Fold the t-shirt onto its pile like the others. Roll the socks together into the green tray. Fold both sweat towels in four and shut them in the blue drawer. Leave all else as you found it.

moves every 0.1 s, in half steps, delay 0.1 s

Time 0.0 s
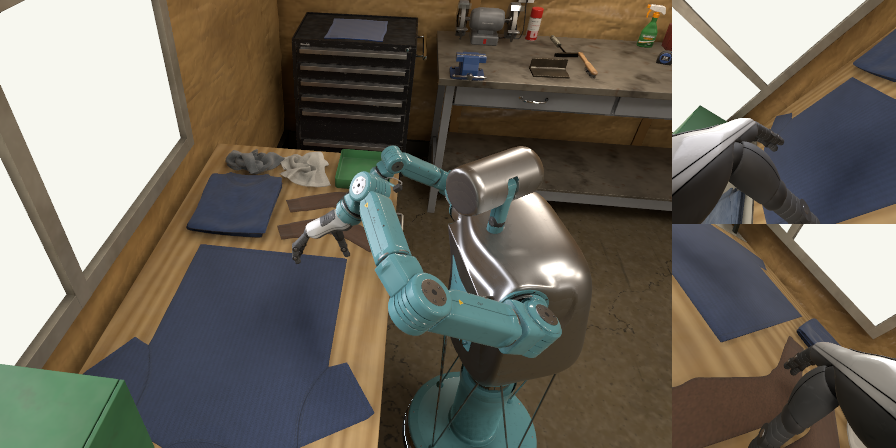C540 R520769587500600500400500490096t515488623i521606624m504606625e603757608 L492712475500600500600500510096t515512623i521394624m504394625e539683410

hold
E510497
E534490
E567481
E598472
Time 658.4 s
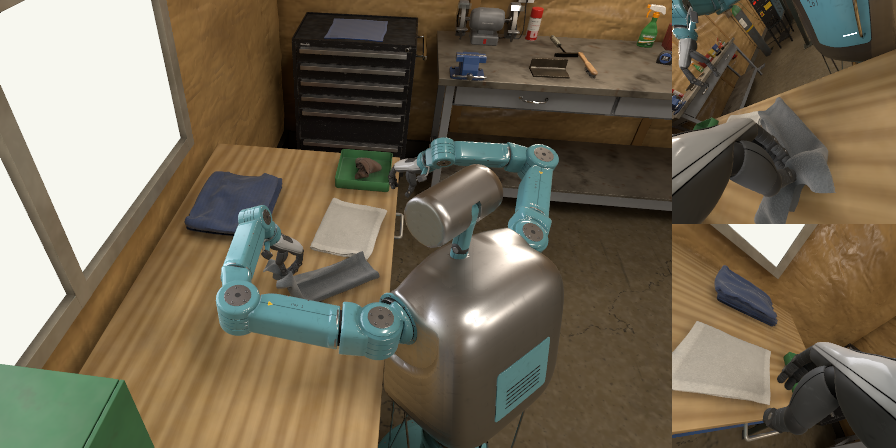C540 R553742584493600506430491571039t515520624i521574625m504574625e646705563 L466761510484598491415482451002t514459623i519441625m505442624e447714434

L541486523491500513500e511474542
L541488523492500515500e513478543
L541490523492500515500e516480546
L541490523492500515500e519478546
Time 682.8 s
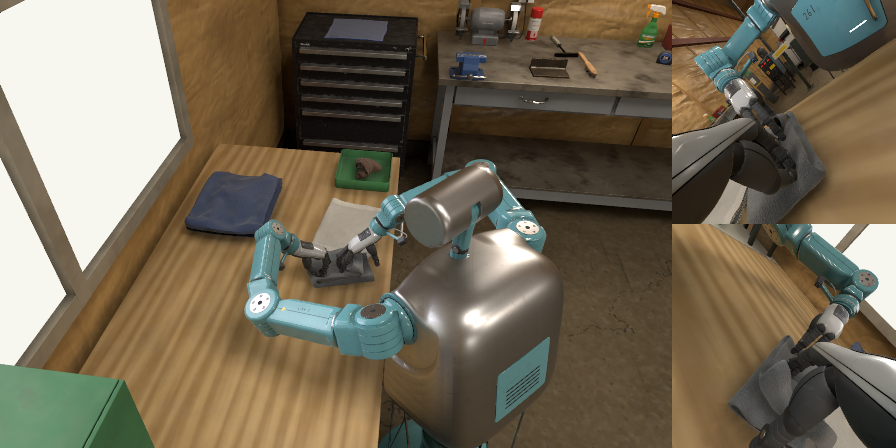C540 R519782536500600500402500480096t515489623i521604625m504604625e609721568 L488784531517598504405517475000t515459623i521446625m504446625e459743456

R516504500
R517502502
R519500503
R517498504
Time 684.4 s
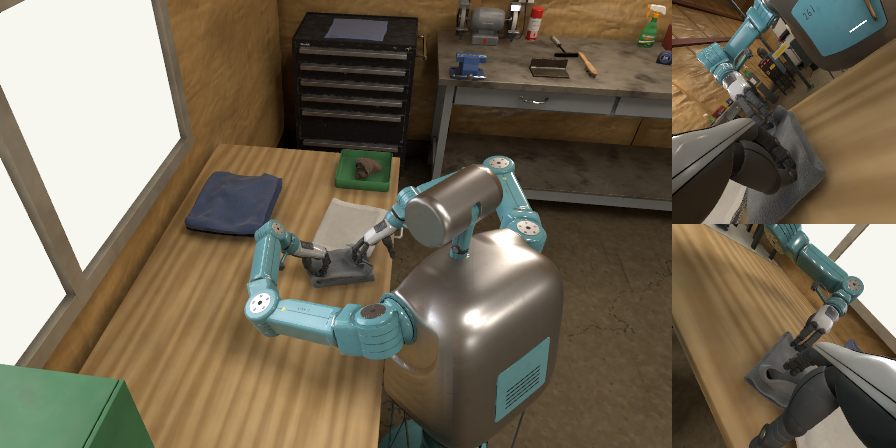C540 R531776540500600501402500480096t515489623i521604625m504605625e622718569 L488784531517598504405518475000t515459623i521446625m504446625e459743456

R509496505
R505498504
hold
R500500500
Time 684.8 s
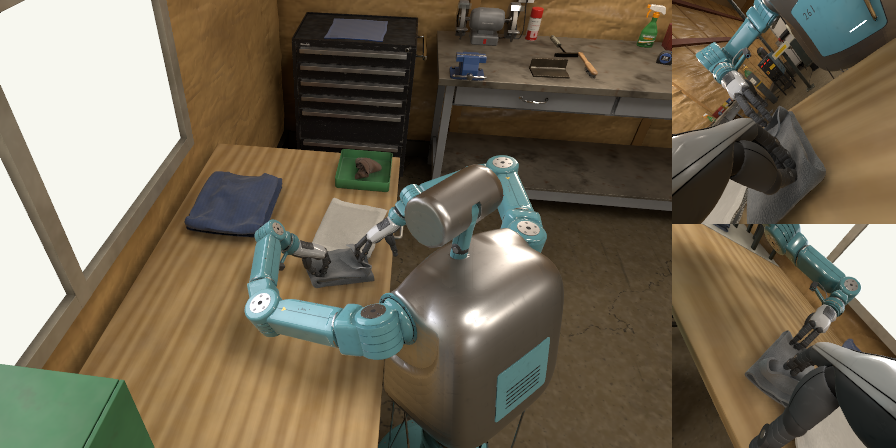C540 R533776541500600501402500480096t515489623i521604625m504605625e624718569 L488784531517598504405517475000t515459623i521446625m504446625e459743456

Re500492500
hold
R500500500
L500504500
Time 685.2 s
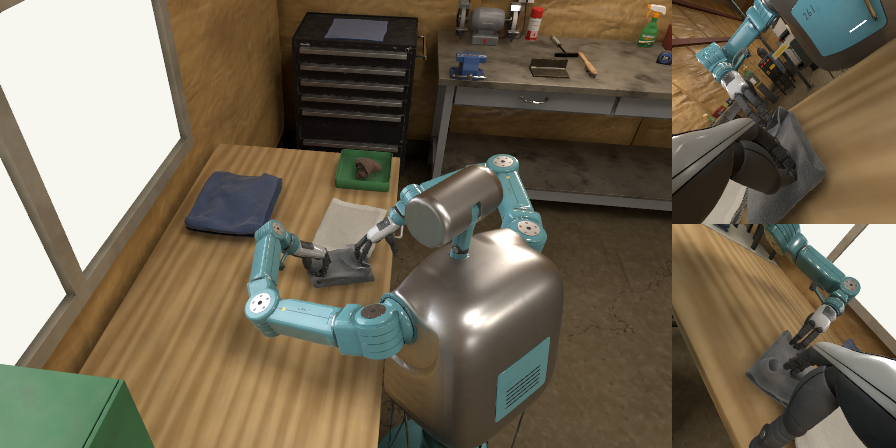C540 R533776541500600501402500480096t515489623i521604625m504605625e624717569 L487784531517598504405517475000t515459623i521446625m504446625e459743456

hold
R497498500500500497500
R494494498500500494500 L500502500
R487490494502500489500
R478486492503500481500
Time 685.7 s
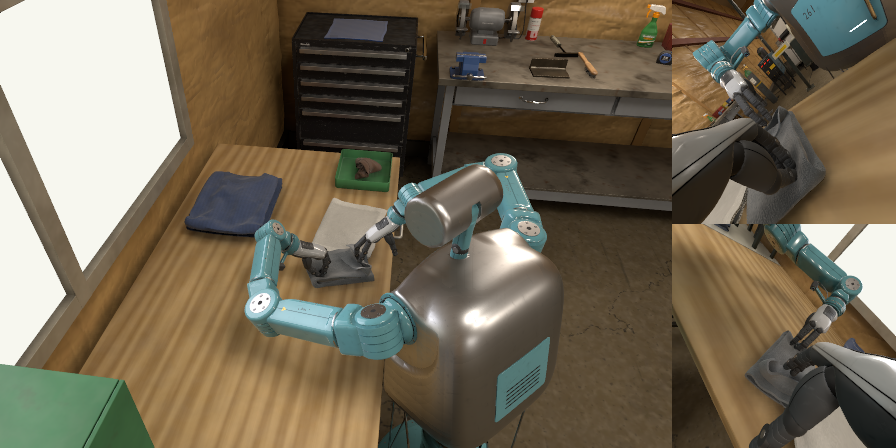C540 R532775541503600501402503480096t515489623i521604625m504605625e623716569 L488784531517598504405517475000t515459623i521446625m504446625e459743456

R472484489504498477500
R468484488503498479500
R470492489503500484500
R470502489502500491500
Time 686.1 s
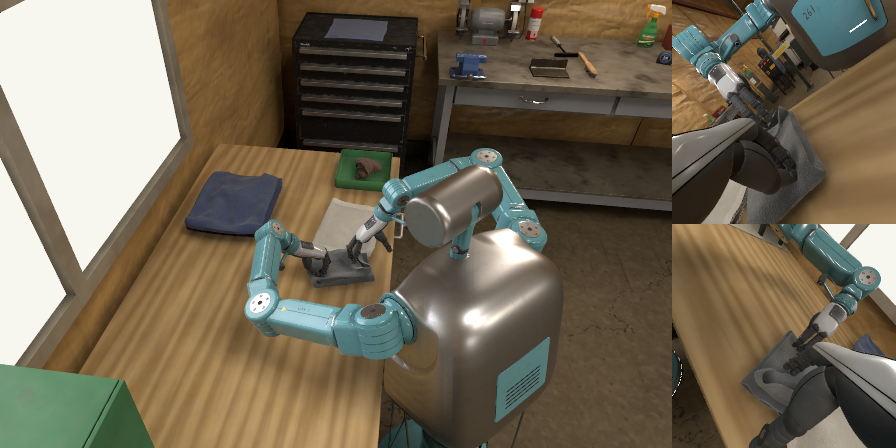C540 R527771539518598503404518479096t515489623i521604625m504605625e610711568 L488784531517598504405517475000t515459624i521446625m504446625e459743456

R471512491
R474520490
R481524494
R490526496
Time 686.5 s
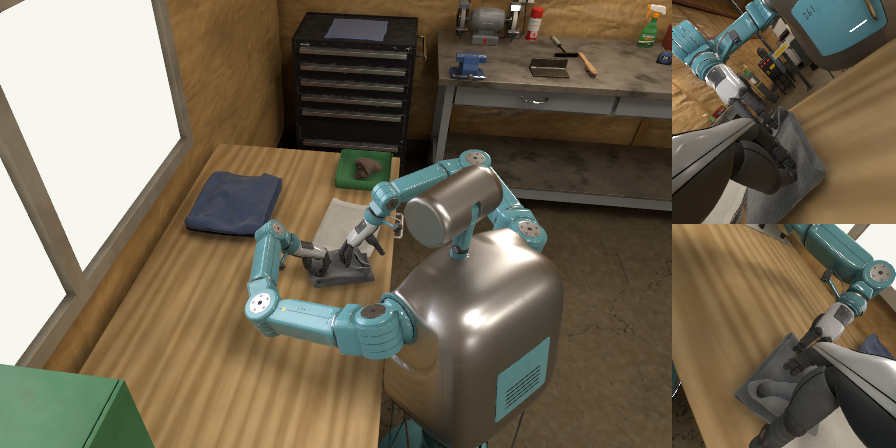C540 R522774536521598504405521479096t515489623i521604625m504605625e602712567 L488784531517598504405517475000t515459624i521446625m504446625e459743456

R498526499
R503526500
R507518501e504502501
R508510499
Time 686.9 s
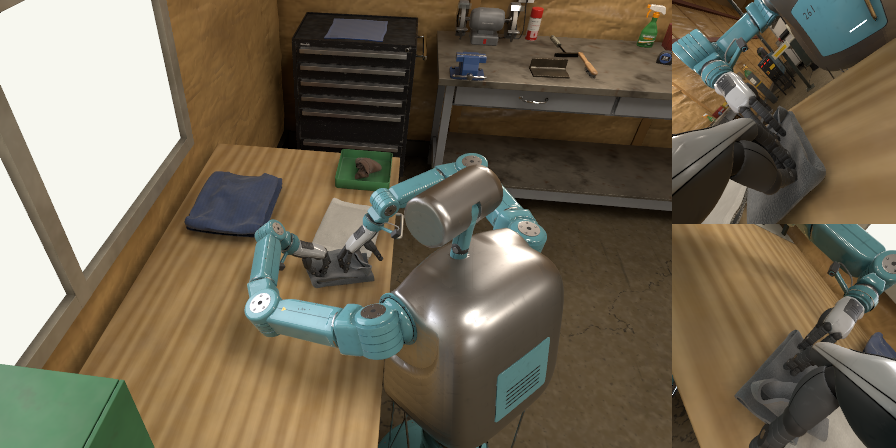C540 R521780536521598504404521479096t515489623i521604625m504605625e600715566 L488784531517598504405517475000t515459624i521446625m504446625e459743456

R511504502
R516502503
R519502506
R518502507m500499500
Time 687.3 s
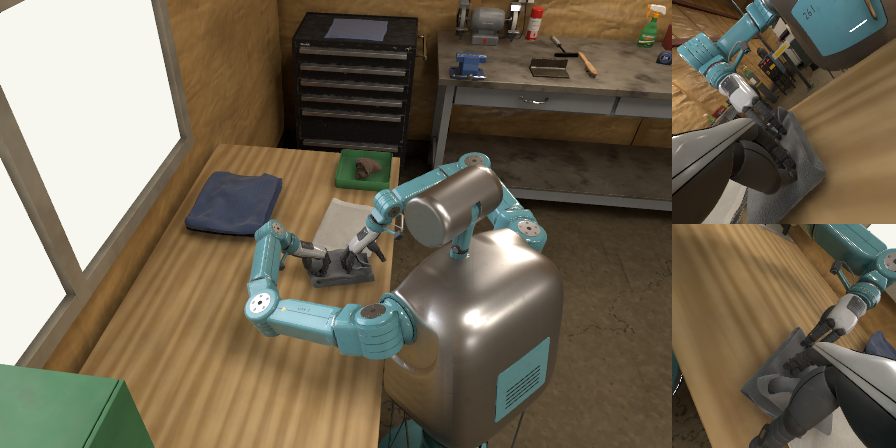C540 R524780537520598504404521479096t515489623i521604625m504605625e603715567 L488784531517598504405518475000t516459624i521446625m504446625e459743456

R516500509
R512500511m501498500
R508500512
R505500512
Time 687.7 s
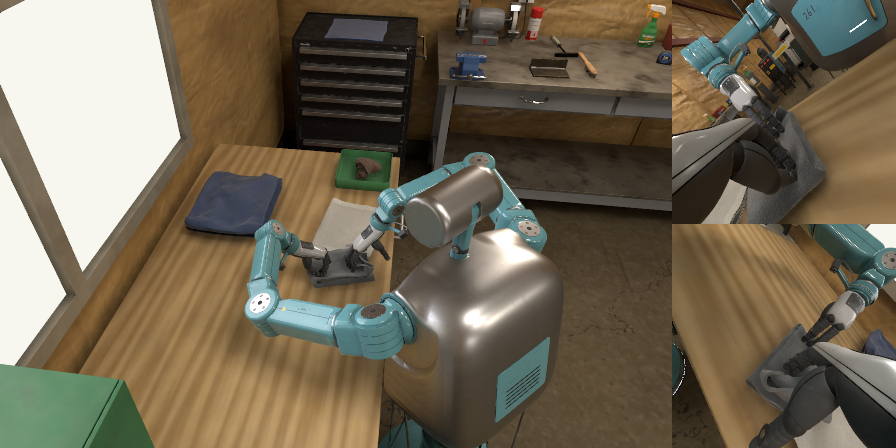C540 R527780538520598504404520479096t515489623i521604625m504605625e606715568 L488784531517598504405517475000t515459624i521446625m504446625e459743456

R504498514
R504496514
R502496513m499499500
R501498508
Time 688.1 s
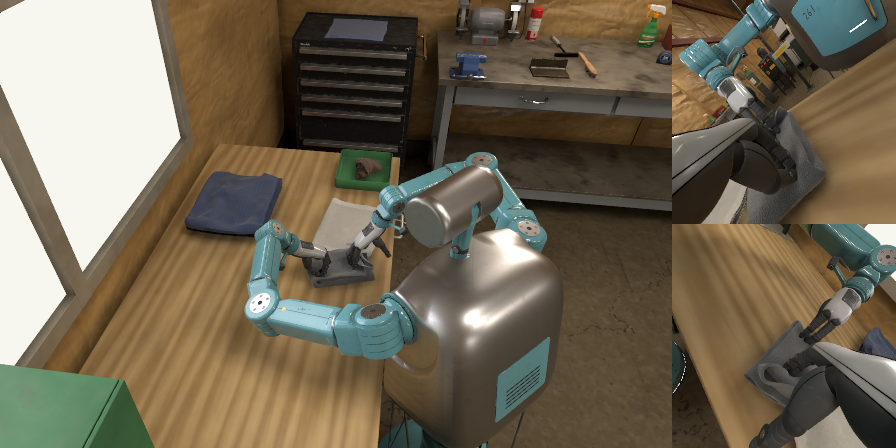C540 R528780541520598504404521479096t515489623i521604625m505604625e608715568 L488784531517598504405517475000t516459624i521446625m504446625e459743456

R500500506m499499501
Rm500500501
Rm500501500
R500500500
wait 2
R502500501
R502500504
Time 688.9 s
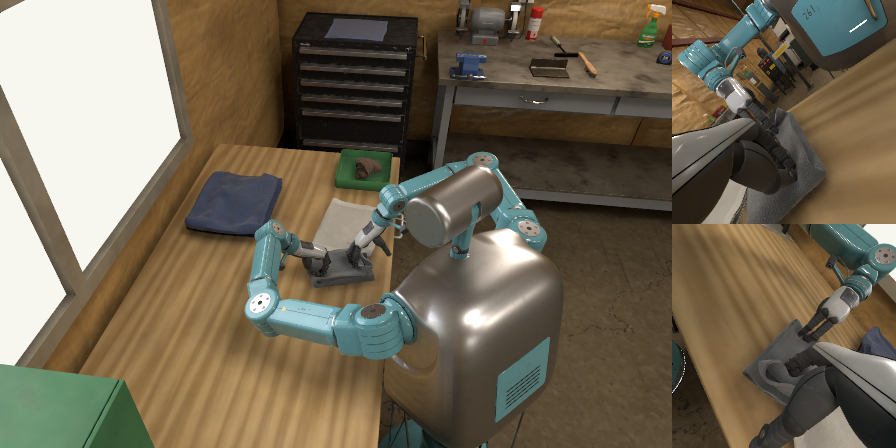C540 R528780542520598504404521479096t515489623i521604625m504604625e609715568 L488784531517598504405517475000t516459624i521446625m504446625e459743456

R503500508
R505500512500502500500
R507498514
R509498514
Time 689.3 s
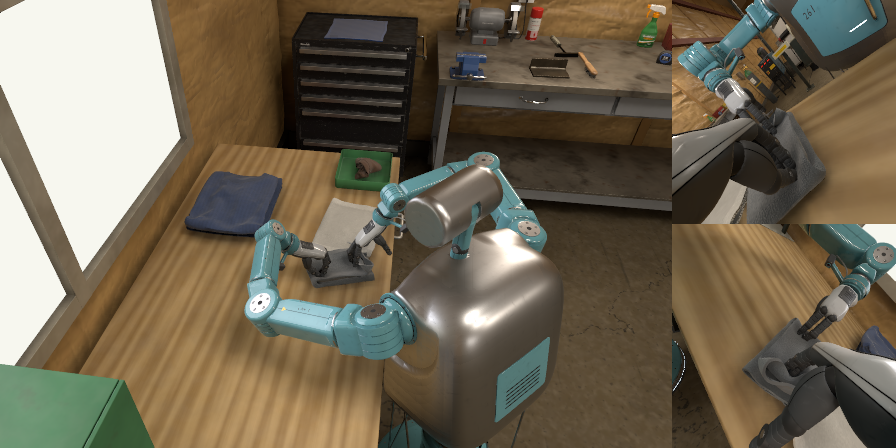C540 R529779544520598504404521480096t515489623i521604625m504604625e610715568 L488784531517598504405517475000t516459624i521446625m504446625e459743456

R511498515
R512498516
R512496513
R514496512
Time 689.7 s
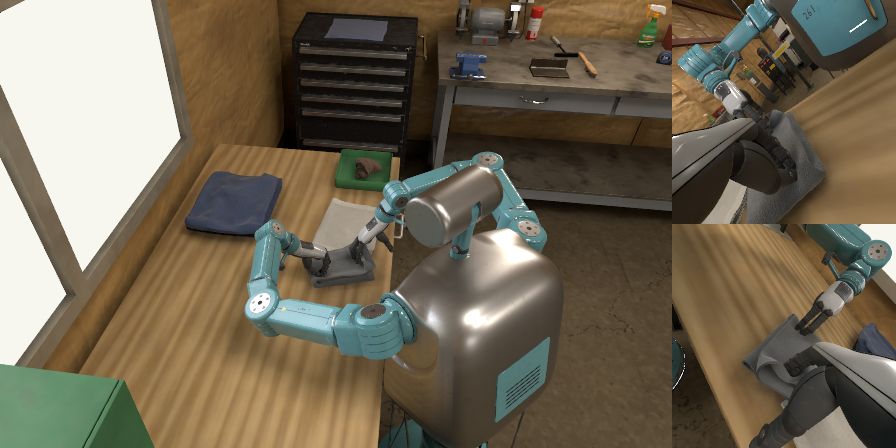C540 R531779547520598504404521480096t515489623i521604625m504605625e613715569 L488784531517598504405517475000t516459624i521446625m504446625e459743456

R516496509
R516498509
R518496507m499499500
R517496504e518490500
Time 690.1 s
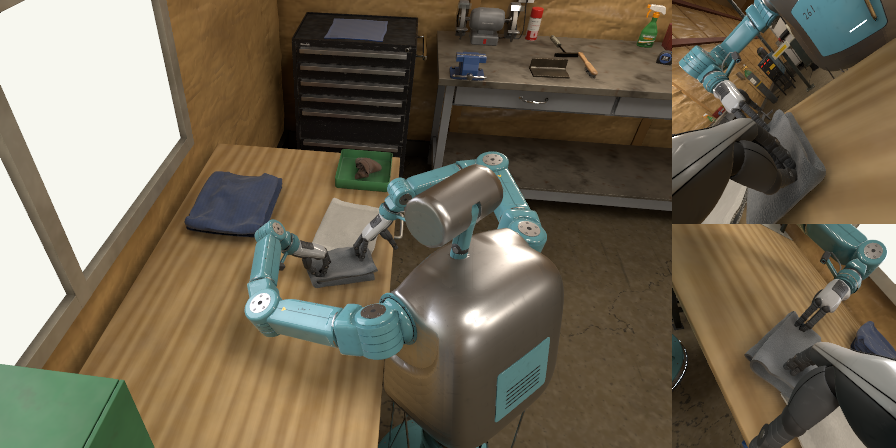C540 R534778549520598504404521480096t515489623i521604625m504605625e617715569 L488784531517598504405517475000t516459624i521446625m504446625e459743456

R517496504
R517498504
R519498503m501500500
R519498503
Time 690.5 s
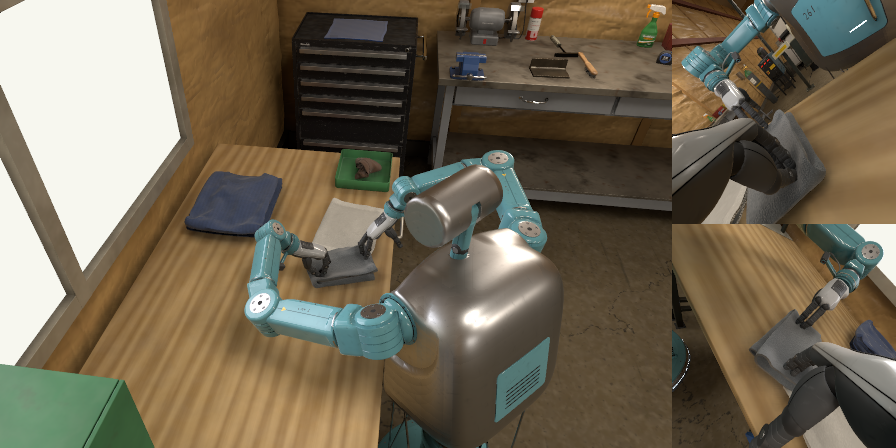C540 R538777550520598504404521480096t515489623i521604625m503604625e620714569 L488784531517598504405518475000t516459624i521446625m504446625e459744456

R517498502
R517498502
R519498503
R517500502
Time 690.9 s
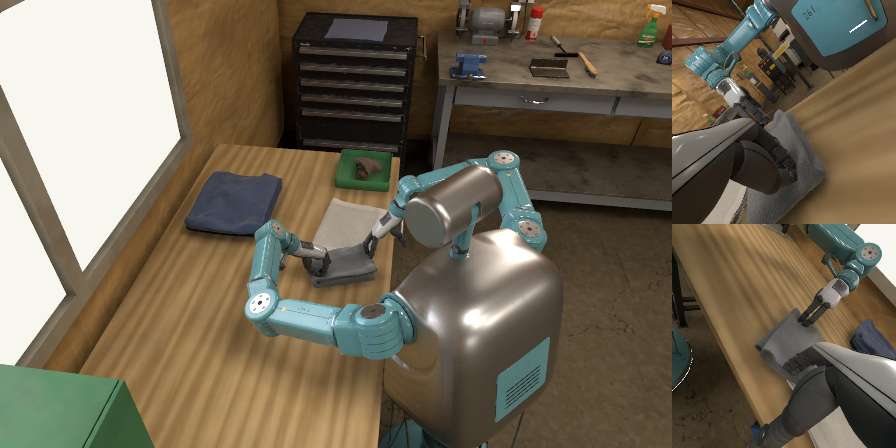C540 R542777550520598504404521480096t515489623i521604625m504604625e625714569 L488784531517598504405518475000t516459624i521446625m504446625e459744456

R516500500
R516500500
R510500501
R507500501
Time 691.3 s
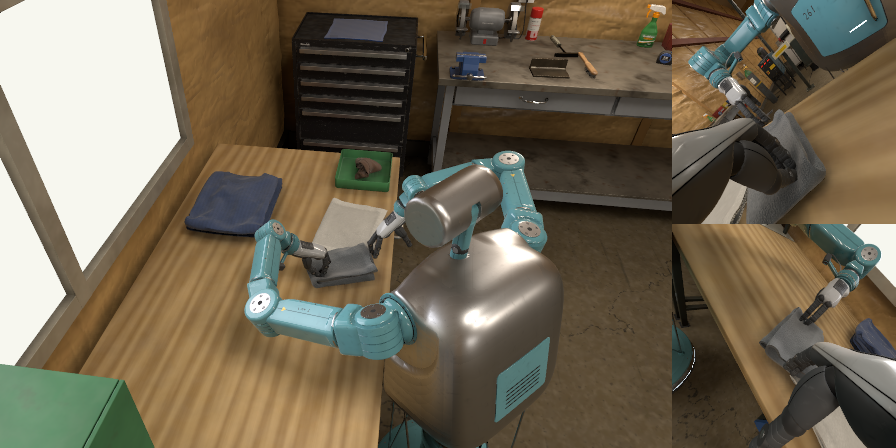C540 R545777550520598504404521480096t515489623i521604625m504604625e628714568 L488784531517598504405518475000t516459624i521446625m504446625e459744456

hold
Li500500501
hold
Lt500502501i500501500m500501500
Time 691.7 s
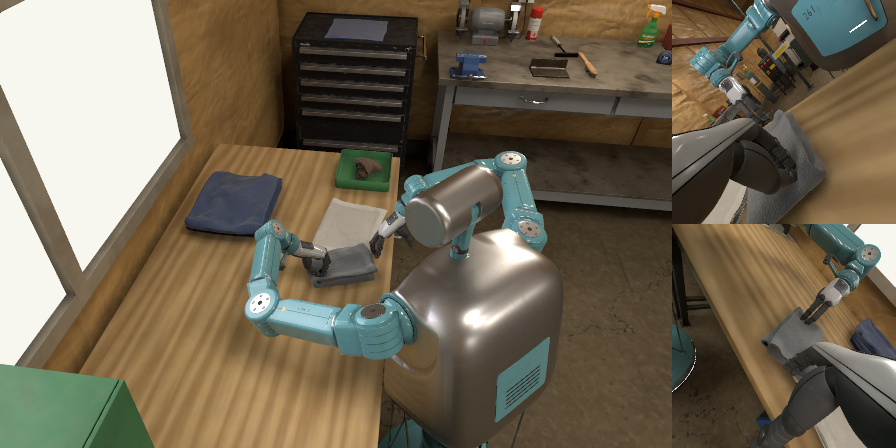C540 R546777550520598504404521480096t515489623i521604625m504604625e629714568 L488784531517598504405517475000t516459624i521446625m504446625e459743456

hold
R500500500502500501500t500501500i500499500m500499500
R503496500
R506490500500502503500t500504501i500499500 Lt500501500i500501500
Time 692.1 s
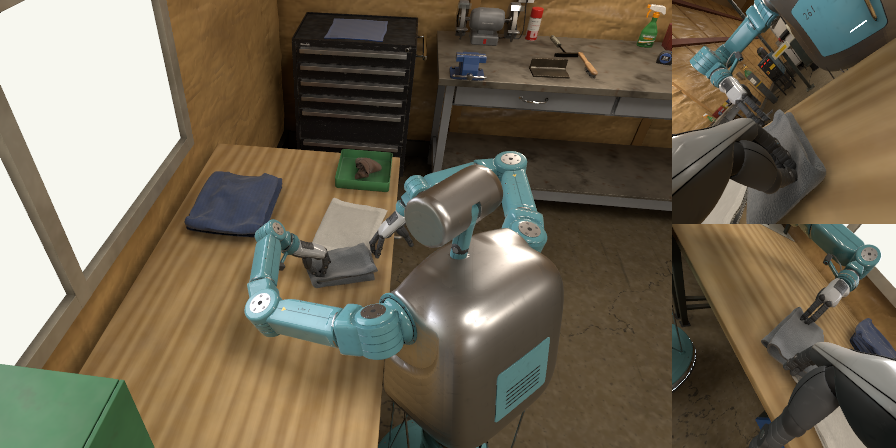C540 R546777550520598504404520480096t515490623i521603625m504604625e629714568 L488784531517598504405518475000t515459624i521446625m504447625e459743456

R510484501499502504500t500502501i500498500m500497500
R513480503499502507500t500505500i500495500m500494500
R515474508499504507500t500503500i500497500m500499500
R512470511499504507500t500511502i500493502m500497501
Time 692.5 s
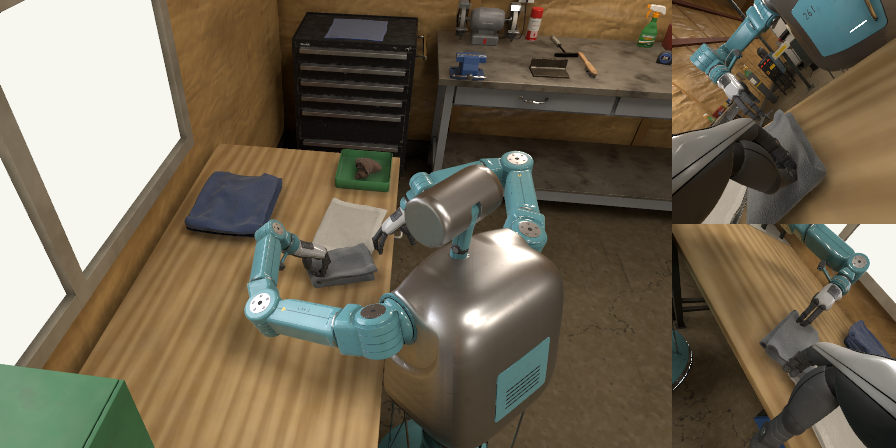C540 R549773551516599504403517482090t515494624i521599625m504600625e633713567 L488784531517598504405518475000t516459624i521447626m504447625e459743456

R507468514498504509500t500502500i500497500m500497500
R504468517499506510500t500504500i500496500m500495500
R504468522499508510500t500500499m500495500
R505466525499506510500t500502500i500496500m500495500
